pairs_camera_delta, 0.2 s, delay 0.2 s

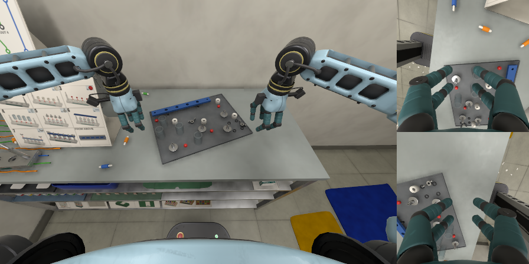R 221 -36 486, 0 62 79, 15 78 -61, 35, tips 19 -26 131, 19 26 131, -19 26 131, -19 -26 131. L -220 -33 484, -1 62 78, -28 -75 59, 36, tips 19 26 131, 19 -26 131, -19 -26 131, -19 26 131. Base. Head 0 52. Camera 552, 0 -61 -79

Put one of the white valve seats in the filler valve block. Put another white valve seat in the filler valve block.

R: position x=-84 y=-57 z=+43 rotation rx=+0.2 ry=-8.5 rz=-10.7 grip=+1 thumb thumb_x=+0 thumb_y=+0 thumb_z=+0 index index_x=+0 index_y=+0 index_z=+0 middle middle_x=+0 middle_y=+0 middle_z=+0 ring ring_x=+0 ring_y=+0 ring_z=+0 | L: position x=+92 y=-57 z=+43 rotation rx=+0.8 ry=-16.7 rz=-22.0 grip=+1 thumb thumb_x=+0 thumb_y=-1 thumb_z=+0 index index_x=+0 index_y=+0 index_z=+0 middle middle_x=+0 middle_y=+0 middle_z=+0 ring ring_x=+0 ring_y=+0 ring_z=+0 | base forward=+0 left=+0 turn_left=+0.0
